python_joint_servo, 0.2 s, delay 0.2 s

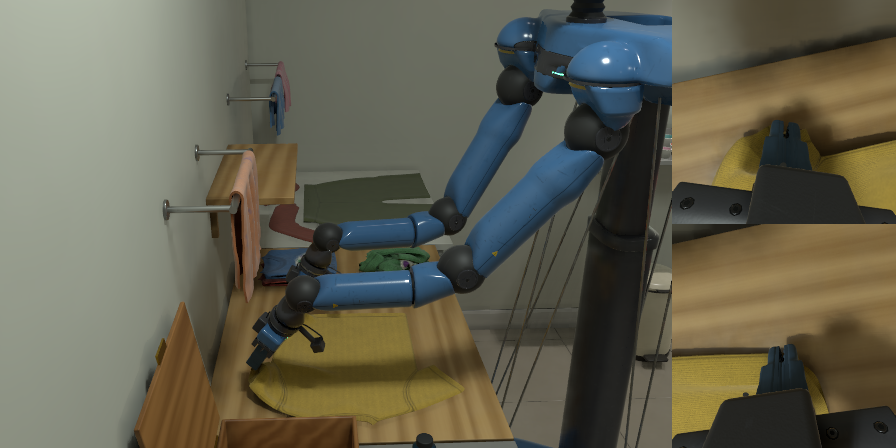R joints -13 23 71 -8 -67 17, 666 -107 38, 46 -2 -89, -4 -100 0, 3. L joints -1 35 54 16 -60 -30, 742 149 63, 48 -25 -84, -45 -89 1, 3. Torso joints 707. Base. Camera 663 1422 901, -7 -92 -38, -100 8 -1
right.servo_j([-0.228, 0.403, 1.236, -0.132, -1.175, 0.295])
right.gripper.move(0.003)
left.servo_j([-0.020, 0.605, 0.946, 0.283, -1.041, -0.527])
left.gripper.move(0.003)
torso.move(0.707)
base.move(0.000, 0.000, 0.000)

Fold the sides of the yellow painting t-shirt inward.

right.servo_j([-0.242, 0.341, 1.366, -0.150, -1.209, 0.303])
right.gripper.move(0.001)
left.servo_j([-0.044, 0.468, 1.275, 0.180, -1.176, -0.321])
left.gripper.move(0.001)
